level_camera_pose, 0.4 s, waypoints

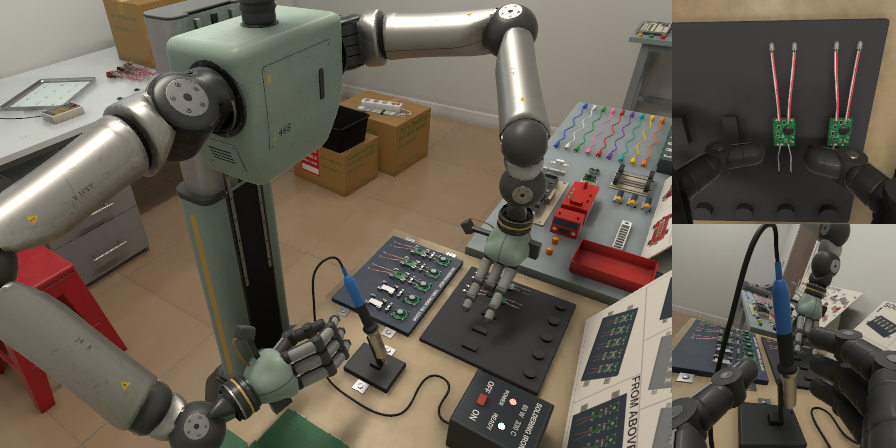R -37 588 544, 75 -10 65, 56 -42 -71, 38, tips 0 -29 145, 23 27 146, 0 27 146, -23 27 147. L 300 677 727, -2 100 -2, 65 3 76, 27, tips 0 23 129, 23 -97 134, 0 -21 131, -23 -102 129. Base. Camera 711, -2 57 82, 100 4 0
R491647386575490565556458429038t500500500i500500500m500500500r500500500 L575669432498600498565503576027t500500500i500500500m500500500r500500500 B500500500

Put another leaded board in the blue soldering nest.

Ri500501500 L575676431499600497557503582022t500498501i500495497m500502500
